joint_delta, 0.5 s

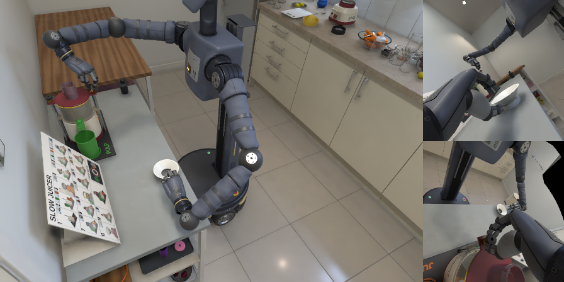R joints 94 27 -86 58 129 -103 -98, 561 -145 1028, 0 5 -100, -71 70 4, 18, tips 14 28 125, 25 60 125, 7 62 125, -10 43 55, -22 42 51. L joints 5 57 -22 67 150 -98 -115, 364 340 803, 0 -81 -59, 0 59 -81, 30, tips 15 -24 124, 23 -69 126, 6 -69 125, -10 -40 66, -21 -39 60. Torso joints 654. Base. Camera 560 1033 1718, -34 -63 -69, -90 44 4

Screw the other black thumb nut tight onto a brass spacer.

R499498501493498498496485t504518495i497488495m500495498r500500500l500500500 L500500500500500500500499t500500499m500500500r500500500l500500501 B500500500
